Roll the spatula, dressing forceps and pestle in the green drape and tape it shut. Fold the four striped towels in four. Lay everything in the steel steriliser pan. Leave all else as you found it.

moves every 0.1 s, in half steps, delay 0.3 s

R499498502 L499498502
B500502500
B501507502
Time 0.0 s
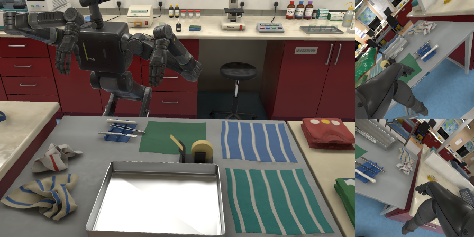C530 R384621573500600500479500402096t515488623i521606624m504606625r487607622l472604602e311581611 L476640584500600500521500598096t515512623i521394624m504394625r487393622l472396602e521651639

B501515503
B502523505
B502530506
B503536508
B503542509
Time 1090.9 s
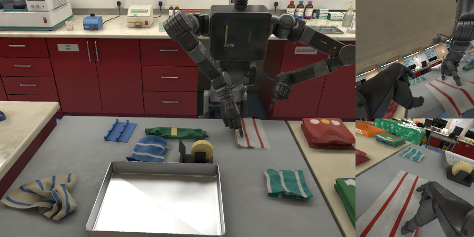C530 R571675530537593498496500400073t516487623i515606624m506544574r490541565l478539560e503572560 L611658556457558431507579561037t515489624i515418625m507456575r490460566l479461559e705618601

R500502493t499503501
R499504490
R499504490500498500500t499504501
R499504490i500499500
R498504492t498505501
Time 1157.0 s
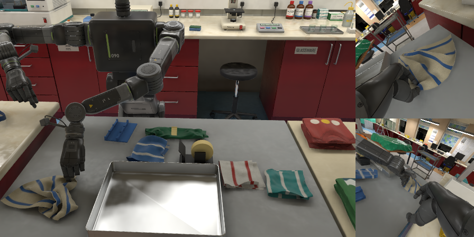C530 R367629503535594494531482407028t515517625i515576626m506544575r491540566l479539560e305590596 L409675451491600500489499599000t515463623i516440624m507457568r490459561l478460555e477612518

Lt500501501i500499501m500500502r500500501l500501502
L502504504t500497500i500502500m500500501
Lt501487496i502511496m500500498r500500498l501500499
Lt502479492i503520492m500500497r500500497l501499497
Lt502483493i503516493m500500497
Lt502483493i503516493m500500497r500500497l501500498
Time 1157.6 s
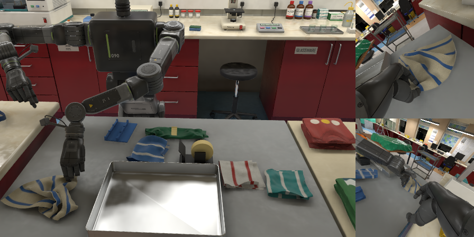C530 R367629503535594494531482407028t515517625i515576626m506544575r491540566l479539560e305590596 L409675451491600500489499599002t515465624i516441625m506456574r490459566l478461559e477612518

L503504502t503479490i504520490m500500497r500500497l500500498
Lt503473486i504526486m500500497l500500498
Lt504471485i506527485m500500497r500500497l500500498
Lt504470484i506528484m500500497l500499498
Li506529484m500500497r500499497l500499498
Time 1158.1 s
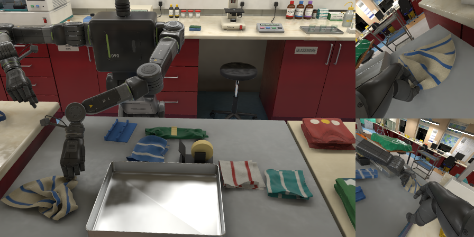C530 R367629503535594494531482407028t515517625i515576626m506544575r491540566l479539560e305590596 L409675451491600500489499599000t515459622i516445623m506456569r490460561l479460555e477612518

Lm500500497l500499498
Lt504469484
Li506530483m500499498r499499499l500499499
hold
L503506499r500499499
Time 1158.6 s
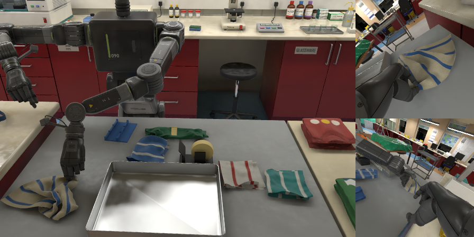C530 R367629503535594494531482407028t515517625i515576626m506544575r491540566l479539560e305590596 L409675451491600500489499599000t515460623i517446624m506456564r490459557l478459551e477612518

Lt504468483r500499499
hold
L503506502
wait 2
L502498501t504472487i505526487
Lt503476489i504522489
L502494501t503478491i504520491
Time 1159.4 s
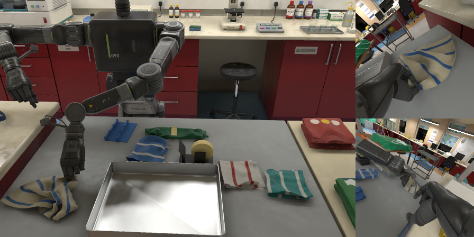C530 R367629503535594494531482407028t515517625i515576626m506544575r491540566l479539560e305590596 L409675451491600500489499599000t515460623i517446624m506455563r490457556l478458551e477612518

L503490502t502480492i503519492
L504488505497500501500t502481493i503517493
L504488509495502501500t502482493
L504486514492502502500
L503480515492502502500t502483493i503516493
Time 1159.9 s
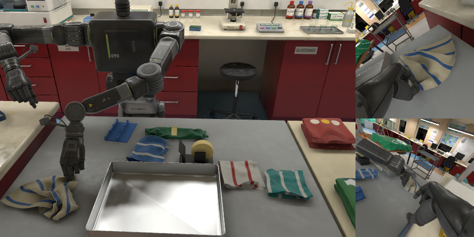C530 R367629503535594494531483407028t515517625i515576626m506544575r491540566l479539560e305590596 L409674451491600500489499599000t516460624i518446625m506455563r490457556l478458551e478611517

L503478518489502503500
L504476521487504502500t502484494
L506478522489504503500i503515494
L505480519489502503500
L503484515492502502500e516510500
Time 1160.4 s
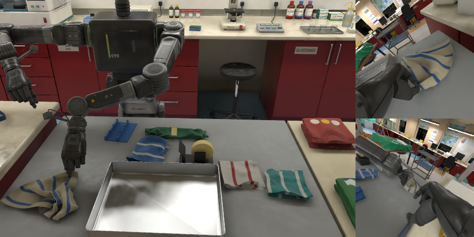C530 R367629503535594494531482407028t515517625i515576626m506544575r491540566l479539560e305590596 L409670454489599493490506599000t515460624i516445625m506455562r490457556l478458551e483611516

L500486512495502501500e510516503
hold
hold
hold
hold
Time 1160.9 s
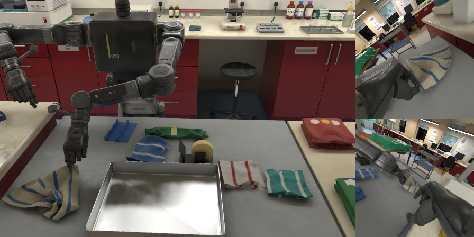C530 R367629503535594494531483407028t515517625i515576626m506544575r491540566l479539560e305590596 L410666457488598486492513599000t516460624i518445625m506455562r490457556l478458551e489612515

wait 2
L502498504
L502498508497500501500
L504496514
L505496524
L505496531499502502500
L506496538
L507496543499502502500
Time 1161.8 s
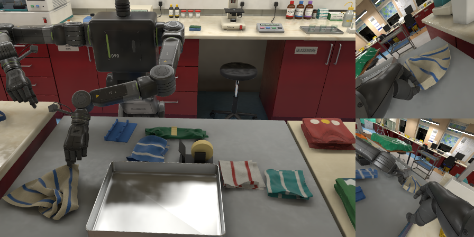C530 R367629503535594494531483407028t515517625i515576626m506544575r491540566l479539560e305590596 L410666458487598485492514599000t516460624i518445625m506455562r490457556l478458551e489613516

L506496545496502502500
L509496544496502502500e519502499
L509496544e516500500
L510494543499504502500e516500500
L511496541499504502500e518504501
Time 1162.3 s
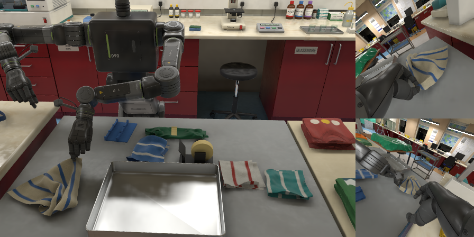C530 R367629503535594494531482407028t515517625i515576626m506544575r491540566l479539560e305590596 L411666467486598484494516599000t516460624i518445625m506455562r490457556l478458551e494614516

L512496539e518504501
L515494538499502502500e518504501
L516494537496504502500e520504502
L520494537496506502500e527504502
L526494538e531502502
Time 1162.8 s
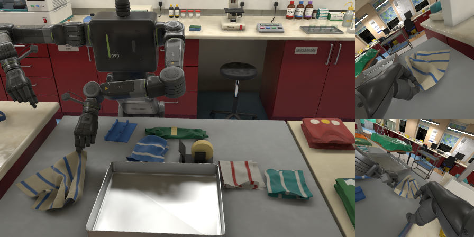C530 R367629503535594494531483407028t515517625i515576626m506544575r491540566l479539560e305590596 L413665477484597482496517598000t516460624i518445625m506455562r490457556l478458551e499615516

L532494537499504502500e535502504
L536492534498506503500e539500504
L538494531498506503500e541500505
L538494526499506502500
L536492521499504502500
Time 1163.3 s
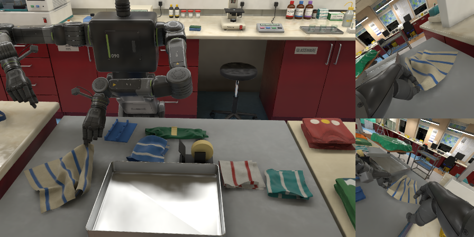C530 R367629503535594494531482407028t515517625i515576626m506544575r491540566l479539560e305590596 L419664487481596480499520598000t516459624i518445625m506455562r490457556l478458551e508616517

L538494515499504502500
L538494510
L539496509501502503500
L539494509e541492510
L542494508501500503500e541490512
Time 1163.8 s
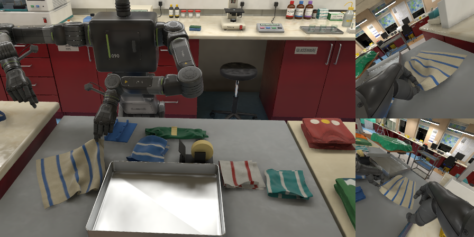C530 R367629503535594494531482407028t515517625i515576626m506544575r491540566l479539560e305590596 L426663492479596480503521598000t516459624i518445625m506455562r490457556l478458551e517616518

L543494506e541490512
L543496506501500503500e544494516
L545496505e546494517
L546494504501500503500e549492519
L546494504e548490521
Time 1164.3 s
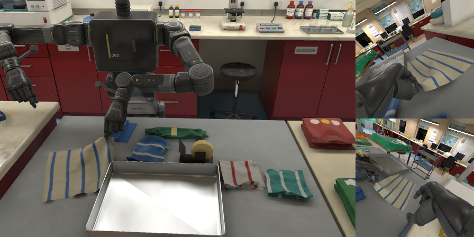C530 R367629503535594494531482407028t515517625i515576626m506544575r491540566l479539560e305590596 L436661494477595480503521598000t516459624i518445625m506455562r490457556l478458551e527614521

L545494503498500503500e549488523
L543496502
L537496500501502503500
L530498501
L522496499
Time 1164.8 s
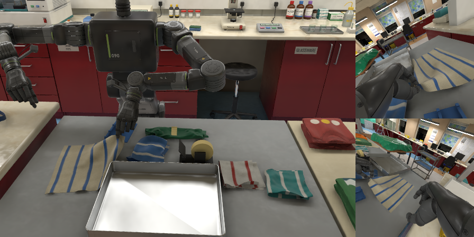C530 R367629503535594494531482407028t515517625i515576626m506544575r491540566l479539560e305590596 L447661495475595480503521598000t516459624i518445625m506455562r490457556l478458551e539612526

L512498500
hold
hold
hold
hold
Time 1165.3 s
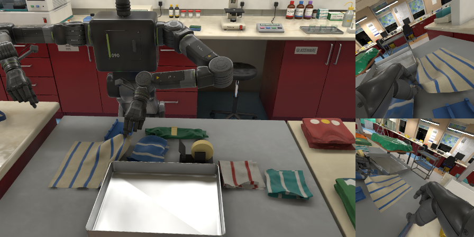C530 R367629503535594494531482407028t515517625i515576626m506544575r491540566l479539560e305590596 L453660495473594481503521598000t516459624i518445625m506455562r490457556l478458551e546610530

L503500499
L504500498
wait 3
R509502501502502501500t500501500i500499500
R516508500501506503500
R526516499501508505500i500499500
R533522498503512506500
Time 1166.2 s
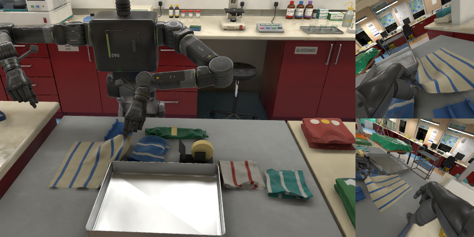C530 R367629503535594494531483406027t515517625i515576626m506544575r491540566l479539560e305590596 L453660494474595481503521598000t516459624i518445625m506455562r490457556l478458551e546610530

R542530499505514507500t500506499i500495499m500500499r499500499l500500499
R548536497506516510500t500502500i500498500r499500500l499500500
R549540498506518510500t500504499i500496499
R549540498504518509500t499500500i500499500
R548540497504518509500t500504500i500497500l501500500
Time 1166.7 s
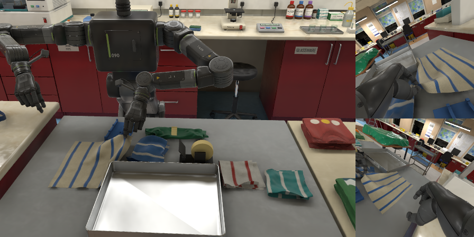C530 R374635502530595494523487404023t515521624i515573625m506544574r490540566l479539559e305590591 L453660494474595481503521598000t516459624i518445625m506455562r490457556l478458551e546610530

R548540497504518509500t500499500i500500501
R548542497506518510500t500503500i500497500
R548544497507516508500t499500500i499500500
R548544497507514508500t500499500
R547546499507514508500t500499500e538514418
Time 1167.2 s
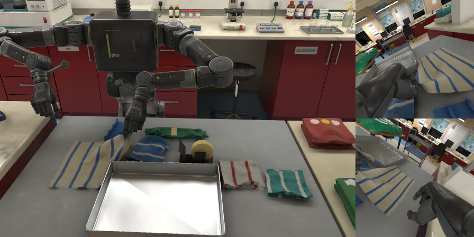C530 R385646502521598494509492401020t515523624i515572625m506543574r490540566l479539560e308591576 L453660494474595481503521598000t516459624i518445625m506455562r490457556l478458551e546610530

R542548499507514508500e539518423
R536548498504516509500i500499500
R529550498505514507500
R522552501503510506500
R515548502502506504500
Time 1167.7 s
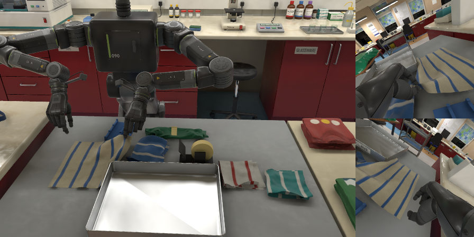C530 R396658501513599498497498400020t515523624i515571625m506543574r490540566l479539560e316595556 L453661494474595481503521598000t516459624i518445625m506455562r490457556l478458551e546611530

R510542503501504503500
R506532501m500500501
R503524502499500502500
R502512501499500502500
hold
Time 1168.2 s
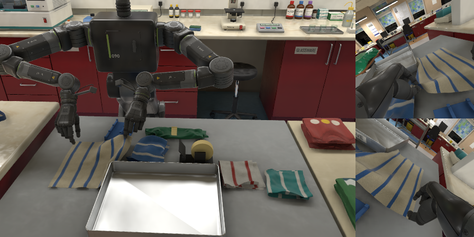C530 R400670501509600499490500400019t515523624i515571625m506543574r490540566l479539560e323602547 L453660494474594481503521598000t516459624i518445625m506455562r490457556l478458551e546611530

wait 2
R501502503
R501506503
R502510501e502498497
R502508501
hold
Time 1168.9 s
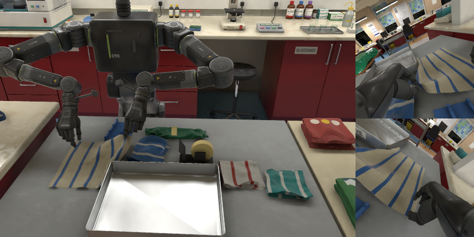C530 R400672501509600499490500401019t515523624i515571625m506543574r490540566l479539560e324605546 L453660494474594481503521598000t516459624i518445625m506455562r490457556l478458551e546611530

hold
hold
R501498503
R501502503
R502504501
R502506501
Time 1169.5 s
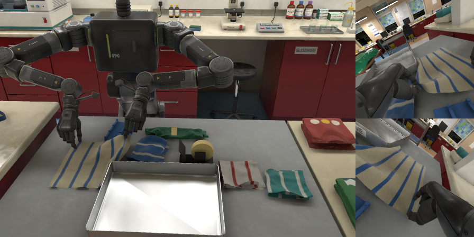C530 R400674501509600499490500401019t515523624i515571625m506543574r490540566l479539560e325605545 L453661494474595481503521598000t516459624i518445625m506455562r490457556l478458551e546610530

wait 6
Ri501500500
hold
hold
hold
R499504502t501500501
R499504502503500499500
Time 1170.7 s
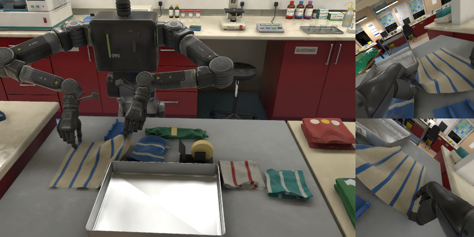C530 R401675501509600499490500401019t515523624i516571625m506543575r490540566l479539560e325605545 L453660494474594481503521598000t516459624i518445625m506455562r490457556l478458551e546610530

Ri499500501
Rt501500500i499500500
Rt501503500i500499500
R499504502502500501500t501510498i501493498m500500499r500500499l500500499
Rt501517496i502486497m500500497r500500497l500500497
R500504500t501523493i502479494l501500497
Rt502524490i503477491m500500497r500500497
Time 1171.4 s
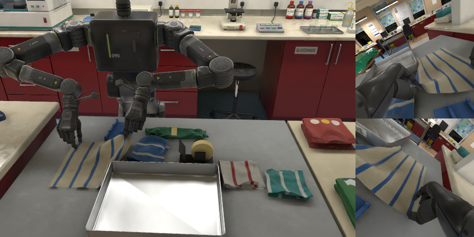C530 R401675501509600500490501400018t515524625i515570625m506543575r490540566l479539560e325605545 L453660494473594481503521598000t516459624i518445625m506455562r490457556l478458551e546610530

R502502501t501515494i502486494m500500497r500500497l501501498
Rt501509497i501492497m500500497l501500498
R501502503t500504500i500496500m500500497r500500497l500500498
R501504503t500501501i500499501m500500497l500500498
Rt500499501i500500501m500500497r500501497l500500498
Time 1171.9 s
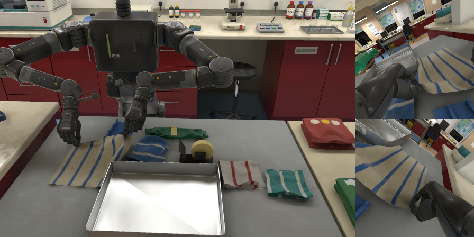C530 R401676501509600501490502400000t516541621i517555622m506543570r490540562l479540556e325605545 L453660494474594481503521598000t516459624i518445625m506455562r490457556l478458551e546610530

Rt500499501i500501501m500500499r500501499
Rt499495501i499504501m500500502r500500502l501500502
Rt499492502i499507502m500500505r500500504l500500506
R499504502t500490502i499508502m500500504
Rt500492502i499506502r500500502
Rt500494502i499506502m500500502r500500502
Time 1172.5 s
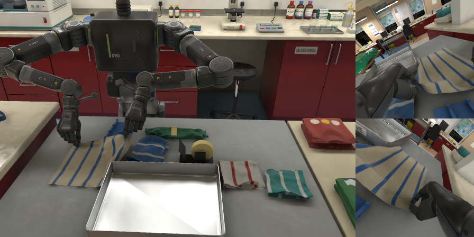C530 R401675501509600500490501400000t516540622i516556623m507544567r490540559l479540554e325605545 L453660494474594481503521598000t516459624i518445625m506455562r490457556l478458551e546610530

Rt499498501i499504501m500500504r500500503
Rt500509498i501494498m500500502r500500501
Rt501518494i502484494m500500497r500501498l501500498
R499504502t502521492i503481492m500500497r500500497
Rt503523490i504479490m500500497r500500497l501501497
